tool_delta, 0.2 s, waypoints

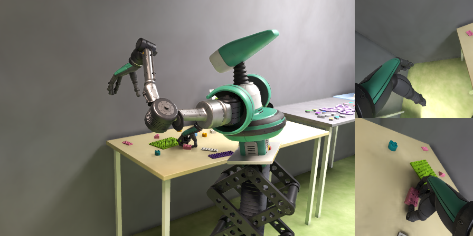R 70 676 1946, -1 100 0, -96 -1 26, 28, tips 16 17 107, 16 75 107, 6 44 73, -10 40 65, -21 39 59. L -211 264 1448, 0 100 0, 91 0 -40, 96, tips 15 12 123, 21 -106 124, 4 -106 125, -13 -107 122, -28 -104 102. Base. Camera 1428, 0 25 97, 100 -2 0

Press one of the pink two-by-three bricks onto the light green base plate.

R500500500500500500484t501513498i502489496m500500497r500500497l501500498 L500500500 B500500500
